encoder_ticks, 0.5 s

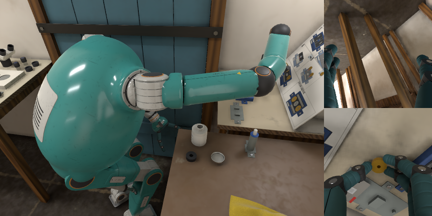R joints 112 58 -59 65 -95 99 33, 662 -250 789, 1 2 -100, -100 1 -1, 17, tips 0 -18 145, 12 16 146, -12 17 147. L joints 22 25 -42 114 17 -47 -139, 310 -29 457, 32 -62 -72, 92 2 40, 126, tips 0 75 145, 12 -74 147, -12 -74 147. Torso joints 273. Base. Camera -152 -727 1353, 39 67 -63, 84 -53 -5
3324,2708,1371,2788,969,3174,2421,17,0,-18,145,12,16,146,-12,17,147,2304,2328,1573,3349,2239,1513,471,126,0,75,145,12,-74,147,-12,-74,147,273,0,0,2048

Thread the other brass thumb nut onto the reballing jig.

3348,2716,1369,2799,982,3196,1992,2,0,-10,142,12,10,145,-12,10,144,2304,2328,1573,3349,2239,1513,471,126,0,75,145,12,-74,147,-12,-74,147,273,0,0,2048
